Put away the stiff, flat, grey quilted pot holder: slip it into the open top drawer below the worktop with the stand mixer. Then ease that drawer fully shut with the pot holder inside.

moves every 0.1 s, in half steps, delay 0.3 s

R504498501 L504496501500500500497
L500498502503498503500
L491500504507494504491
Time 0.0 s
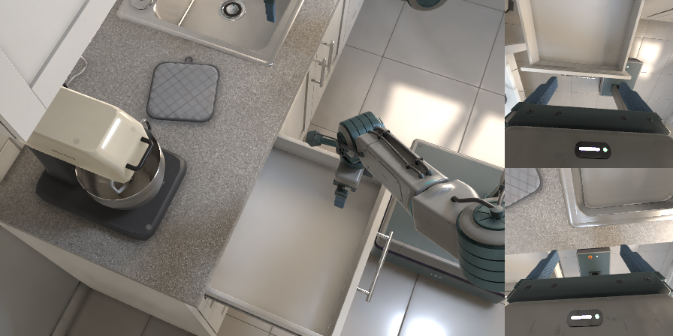C566 R505796498500600500540500592110e591768486 L539789371500600500540500592110e573681305

L478502507517488508500
L465504510523482514494
L454508514531476518500
L449508517533474518493
L447510523535474517500e551652448
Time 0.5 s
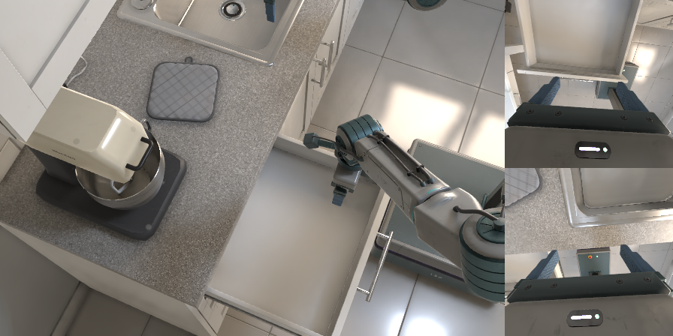C566 R505796499500600500540500592110e591768486 L536789372497600505536496593095e575685303

L446510526535472517494e536620469
L446510530535472517500e527598482
L446510530535472517493e527608490
L445510534536472515500
R504496501 L444510538538472513492
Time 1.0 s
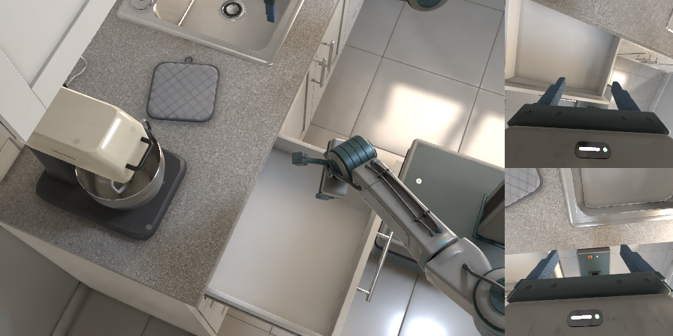C566 R505796498500600500540500592110e591768486 L525792376482595527520477595082e585713291

L443510542538470513500
L441510548537470511492
L437510557537470509500
L435510565537470507491
L432510570537470507500
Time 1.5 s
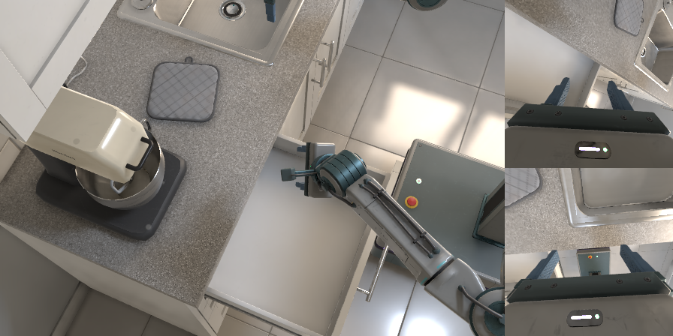C566 R505796498500600500540500592110e591768486 L512794383466582545504454588059e591741291

L429510576536468504489
L425508583534468502500
L423508591535468500489
L421506600533470498500
L420506604532470495489
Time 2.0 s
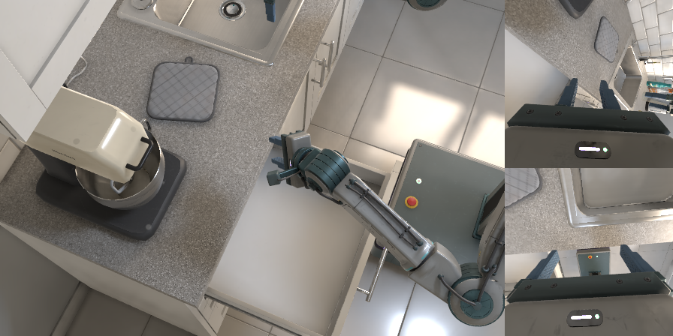C566 R505796498500600500540500592110e591768486 L498797397451567556489432572039e594777308

L419504608529472492500
L420504611525472489483
L422504611519474488500
L425504610515476487500
L425504608510476484500
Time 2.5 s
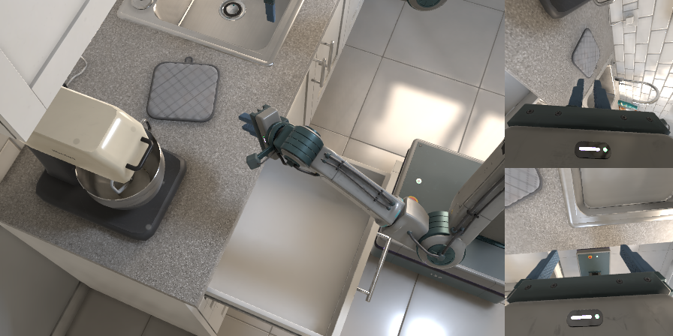C566 R505796498500600500540500592110e591768486 L480799417441556558473418551006e588800342

L426504606506476483500
L424502605500476482500
L424504605494476480500
L427502600489476479500
L432500595482476479500
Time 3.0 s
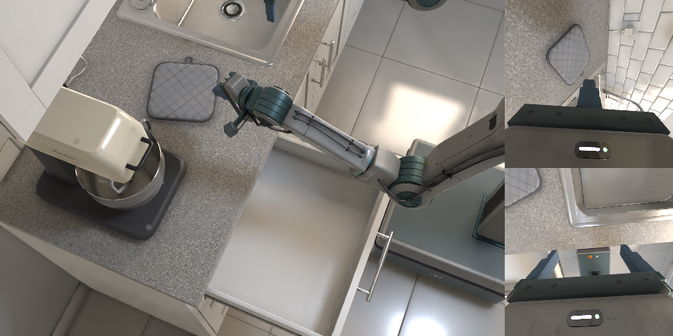C566 R505796498500600500540500592110e591768486 L463801440437557553456418536000e577803376

L445496577481480483500
L462494555484484488500
L480494530490490491500
hold
hold
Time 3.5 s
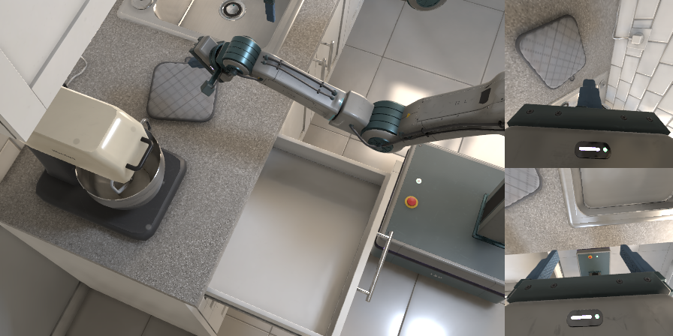C566 R505796499500600500540500592110e591768485 L448802460439570538440428535000e564790404

hold
hold
L502496500
hold
hold
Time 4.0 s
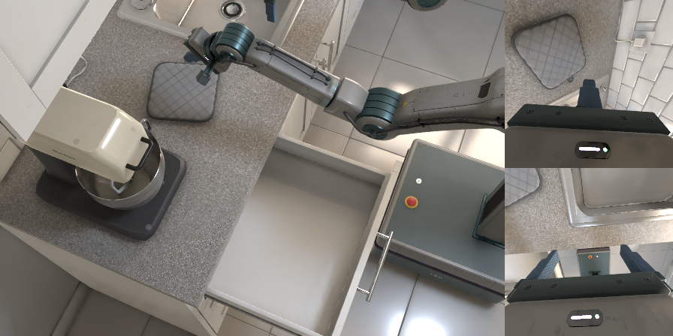C566 R505796498500600500540500592110e591768485 L446802462440573534436431535000e560785410

L504494501
L506492501
hold
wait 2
L502498500
R504506501e497504505 L502506499e495504503
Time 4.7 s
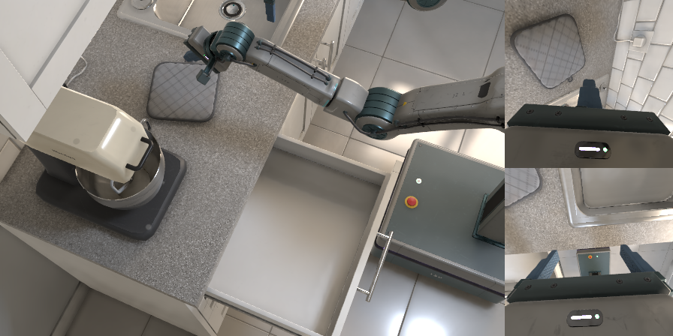C566 R505796498500600500540500592110e591768485 L446801462440572534436431535000e560785410

R504522501e497520505 L502522499e495520503
R504542501e497538505 L504540499e498538501
R502556500e499548506 L504554501e498548501
R502558500e499552506 L501558502e497550503
R502550500e497550505 L501550502e495550503
R504534501e495538505 L504532501e495538503
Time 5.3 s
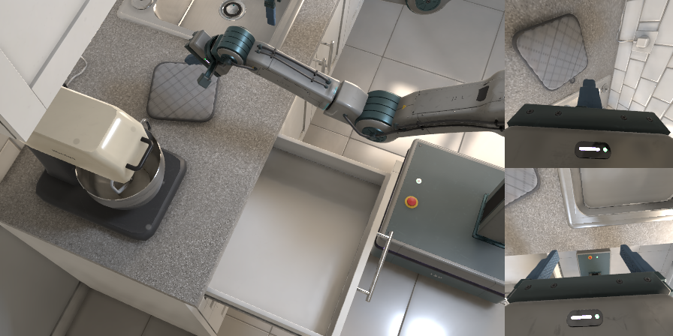C566 R505801498500600500540500592110e591771485 L446806462440573534436431535000e560788410

R504514501
hold
hold
L504498501
hold
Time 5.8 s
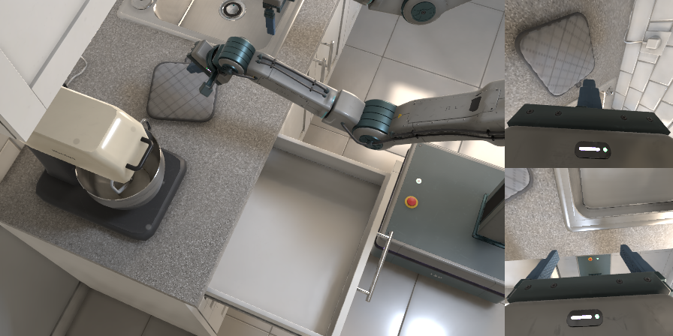C566 R505809498500600500540500592110e591781485 L446814462440572534436431535000e560798410

hold
L496514501
L489534502498500500500
L479558503
L472574504
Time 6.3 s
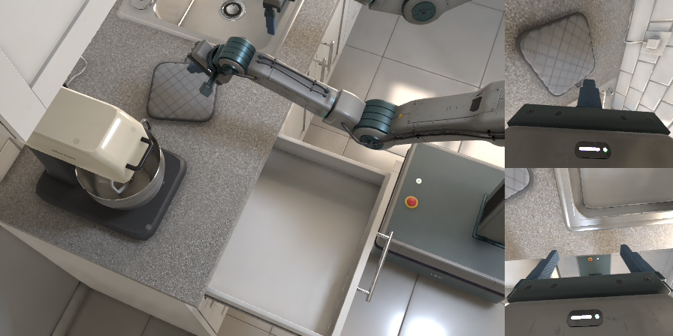C566 R505809498500600500540500592110e591781486 L446815462440573534436431535000e560798410

L468584505498498500500
L468584505
L476572505
L487558503
L496542501500500500500
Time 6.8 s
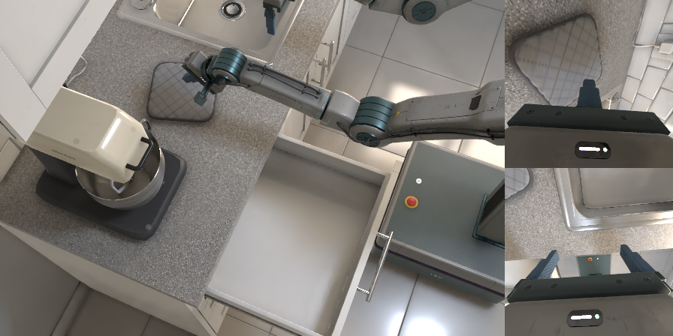C566 R505809498500600500540500592110e591781486 L441828463440573533436432535000e558796410

L500534500
L502528500
L504526499
L504518499
hold
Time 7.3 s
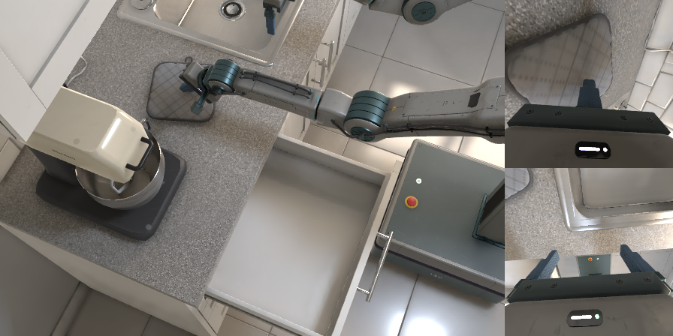C566 R505809498500600500540500592110e591781485 L437840463440573532436432535000e555791412

hold
hold
hold
L512506495
L523506481
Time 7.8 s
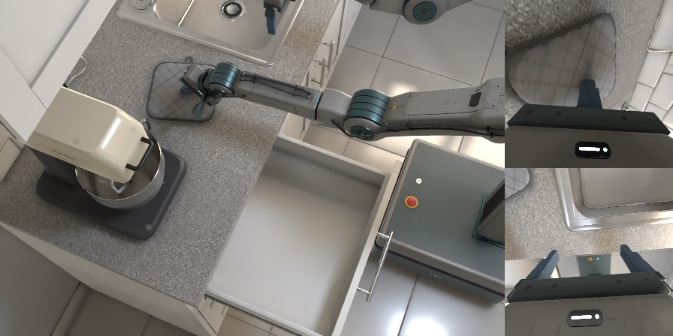C566 R505809498500600500540500592110e591781486 L437842463440573532436432535000e554790412

L539506466
L553506451
L561504442
L564504439
L566504439
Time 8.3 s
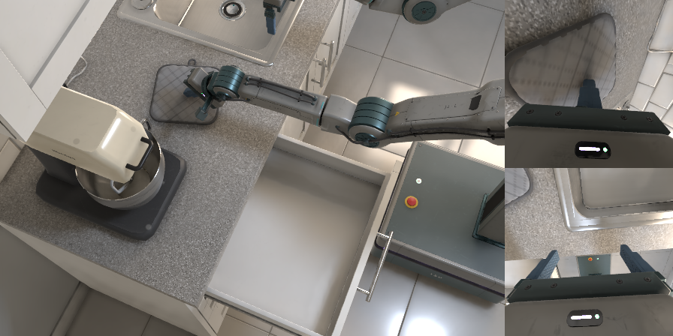C566 R505809499500600500540500592110e591781486 L441842460440573533436432535000e557795410

L566504439
L566504439
L566504438
L566504439
L564504439
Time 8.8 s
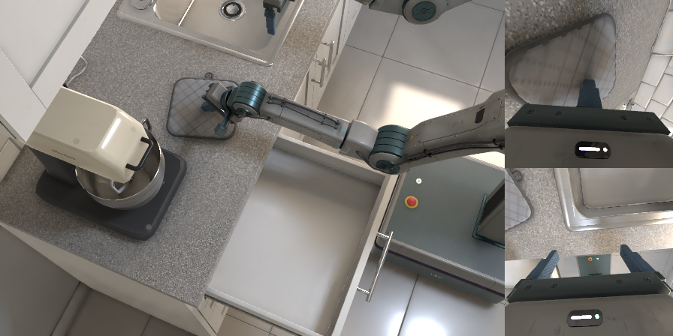C566 R505809498500600500540500592110e591781486 L453842448440573533436431535000e570810399

L564504439
L566504439
L566504439
L566504439
L566504439
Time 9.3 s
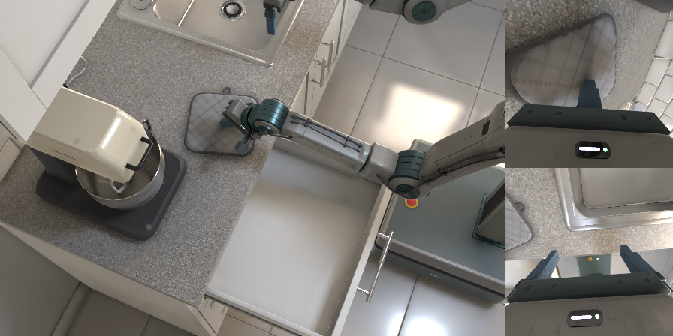C566 R505809498500600500540500592110e591781486 L466842436440573533436431535000e581819387

L566504439
L558504444
L548504454
L534504469
L521504482
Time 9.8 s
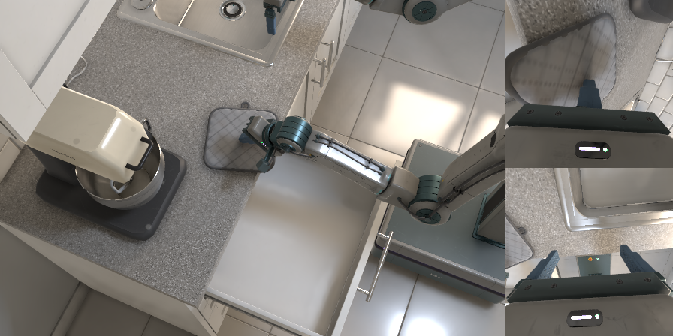C566 R505809498500600500540500592110e591781486 L479842424440573533436431535000e592824373

hold
hold
hold
L511486496500498502500
L520468494503496507500
L537448490507492516500
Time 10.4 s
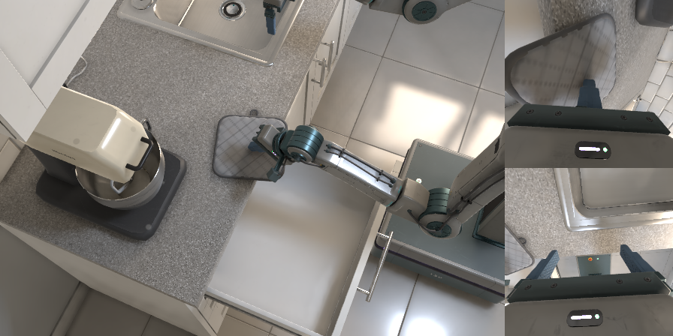C566 R505809498500600500540500592110e591781486 L484842419440573533436431535000e597825364

L553438486511486525530
L573446480513482530500
L584458475515478534540
L591472472516478537540
L591480470514476538540
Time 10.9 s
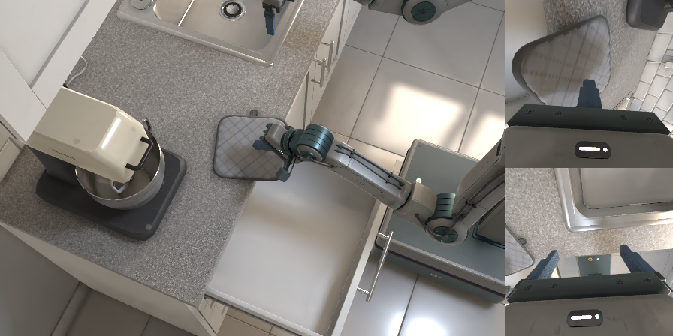C566 R505809498500600500540500592110e591781486 L489837417434568532440426530000e603826361

L582494474513478540524
L569508477511478540513
L551524485510482537500
L535532492509486533500
L519530496505492524500
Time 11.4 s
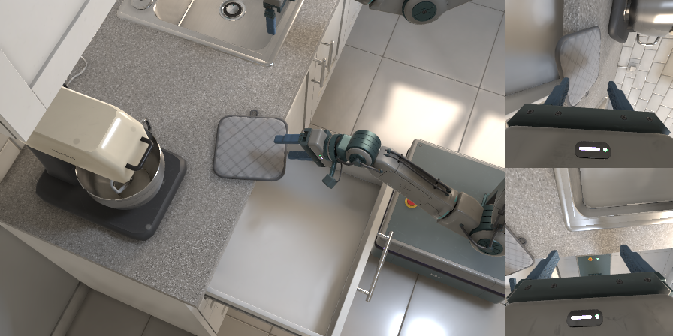C566 R505809498500600500540500592110e591781486 L506831412414545525457411514068e630829355

L511522498503496515500
L506512499
L504504501501500502503
hold
hold
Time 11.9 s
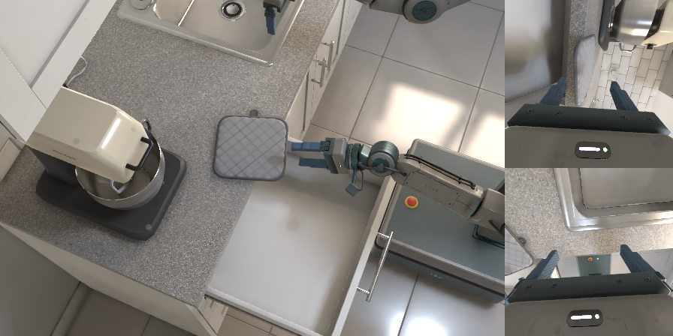C566 R505809498500600500540500592110e591781486 L513836410405524519477403506077e646829359

hold
hold
hold
hold
L491506502500500502500
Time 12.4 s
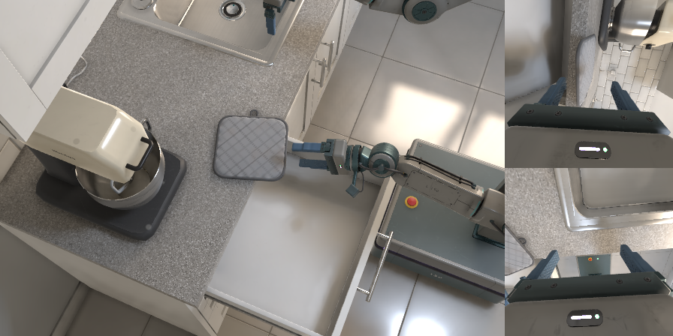C566 R505809498500600500540500592110e591781486 L513837410405523519478403505080e647829360

L477514503
L458520504501498504500
L445520508
L438514510
L438508512500500502460
L446502512500500502460
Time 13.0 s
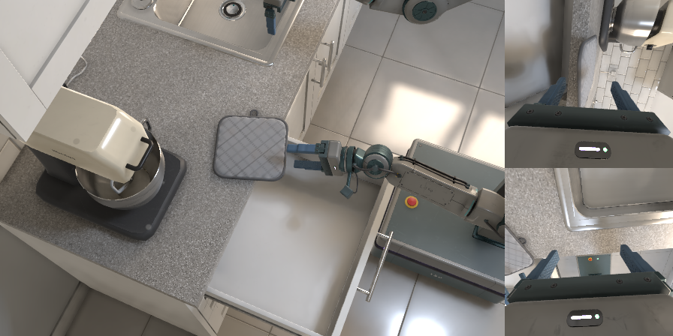C566 R505809498500600500540500592110e591781486 L508840410404522518479402505080e644829360

L456498512500500500460
L471490508
L485482505500500500460
L495478503500500500460
L500476502500500500460
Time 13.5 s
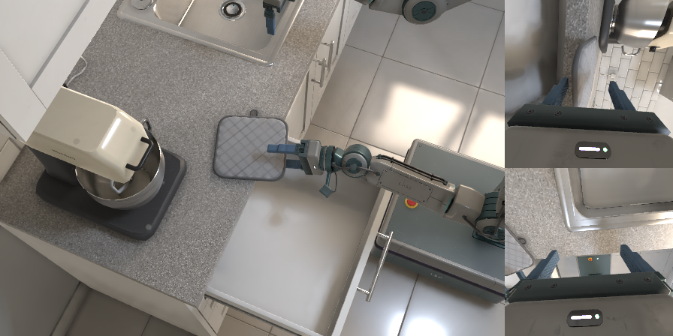C566 R505809498500600500540500592110e591781486 L496842412404521518480402504061e633831364

L504470501
L506464499
L510462500
L510464500
L508476500
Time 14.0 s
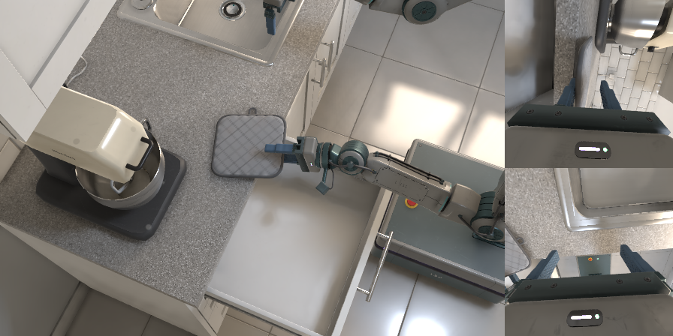C566 R505809498500600500540500592110e591781486 L495837412404521518479402504040e630831364

L506484499
hold
hold
hold
hold
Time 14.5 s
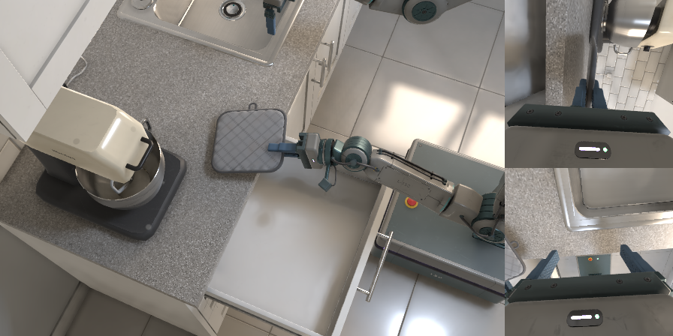C566 R505809498500600500540500592110e591781486 L496832412404521518479402504009e630830363

hold
L518494486500494500500
L536490468500486498500
L565484441499476494500
L587480420500468492500
L603476405498462489500
L606476398500458490500
L607478396501456488500
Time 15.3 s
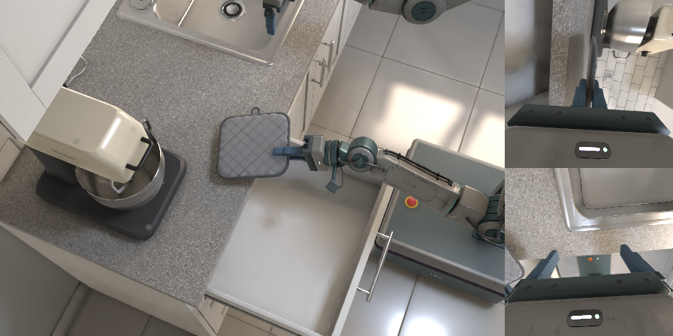C566 R505809498500600500540500592110e591781486 L501832408403523512478403503009e635830361

L603486395501454486500
L585502401503452486500
L560524409504452484500
L521554427506454485500
L487578443506456483500
